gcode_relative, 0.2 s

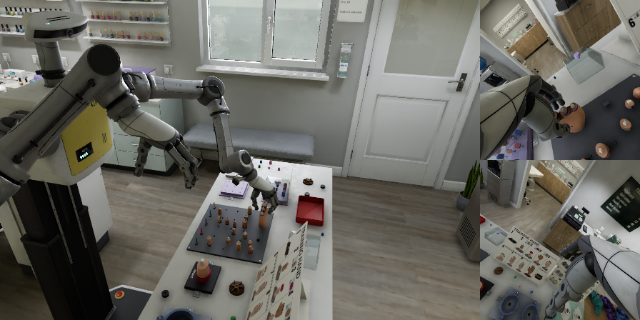R 515 -258 573, 0 0 -100, 100 0 0, 104, tips 9 -10 133, 25 112 135, 7 113 135, -11 113 131. L 647 295 90, 0 0 -100, -100 -1 0, 39, tips 14 -23 134, 25 -79 136, 7 -79 135, -11 -44 72. Base. Camera 811 -812 951, -20 85 -49, 97 24 1

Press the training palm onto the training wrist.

T2 G91 G1 X0.1 Y0.4 Z-9.3 A0.0 B0.0 C0.0 S39.1
